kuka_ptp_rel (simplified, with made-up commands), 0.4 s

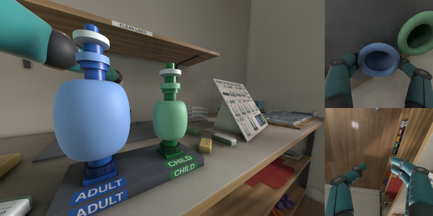R joints 113 101 -79 121 104 -85 -11, 431 -337 126, 0 0 -100, 55 84 0, 56, tips 0 -37 146, 12 36 147, -12 36 147. L joints 111 53 -88 23 -74 78 83, 715 420 51, 14 0 -99, 2 100 0, 65, tips 0 45 145, 12 -36 147, -12 -38 147. Torso joints 358. Base. Camera 181 24 183, 96 26 -11, 26 -97 0

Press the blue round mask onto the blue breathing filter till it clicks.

R: GRIP(56.4)
L: PTP_REL {A1 1.25, A2 1.31, A3 -0.19, A4 2.16, A5 -0.32, A6 0.89, A7 1.20}
L: GRIP(50.4)
